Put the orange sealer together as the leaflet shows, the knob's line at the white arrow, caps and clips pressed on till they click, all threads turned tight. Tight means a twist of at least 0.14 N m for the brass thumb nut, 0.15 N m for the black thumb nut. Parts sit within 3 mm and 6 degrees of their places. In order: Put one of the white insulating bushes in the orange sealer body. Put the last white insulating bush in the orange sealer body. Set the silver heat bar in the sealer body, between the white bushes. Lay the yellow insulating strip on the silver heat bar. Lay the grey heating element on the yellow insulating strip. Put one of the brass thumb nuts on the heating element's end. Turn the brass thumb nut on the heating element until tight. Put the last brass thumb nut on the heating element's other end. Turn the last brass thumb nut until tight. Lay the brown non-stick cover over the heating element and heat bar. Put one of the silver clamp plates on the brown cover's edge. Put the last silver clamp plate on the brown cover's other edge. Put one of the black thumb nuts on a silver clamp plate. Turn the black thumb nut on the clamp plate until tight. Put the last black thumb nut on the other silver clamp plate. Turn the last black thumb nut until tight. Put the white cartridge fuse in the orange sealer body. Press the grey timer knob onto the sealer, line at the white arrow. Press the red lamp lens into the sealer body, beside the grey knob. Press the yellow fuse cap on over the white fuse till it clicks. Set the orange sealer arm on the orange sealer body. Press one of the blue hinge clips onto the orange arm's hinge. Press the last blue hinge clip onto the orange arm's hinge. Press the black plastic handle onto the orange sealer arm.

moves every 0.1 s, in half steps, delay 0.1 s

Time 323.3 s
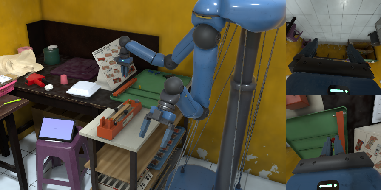C526 R473694706500600500409500542013e545658684 L511670491465583456578500438094e569674563

R509516394
R516520396
R523524400
R528530406
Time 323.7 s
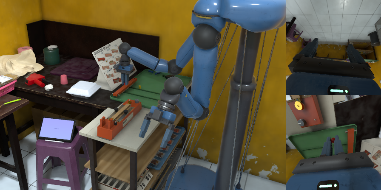C526 R475698683500600500409500542013e550662673 L511670491465583456578500438094e569674563

R530534419
R526536437
R519534462
R510528482
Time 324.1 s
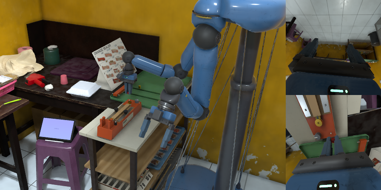C526 R481706666500600500409500542013e558666667 L511670490465583456578500438094e569674563

R504520493
R501514498
R500510500
R500508500
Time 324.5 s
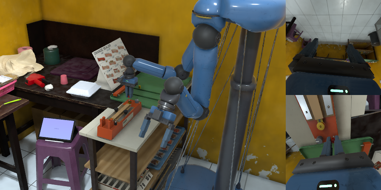C526 R482710665500600500409501542013e560667666 L511670491465583456578500438094e569674563

R499506502
R499504502
R500502500
hold
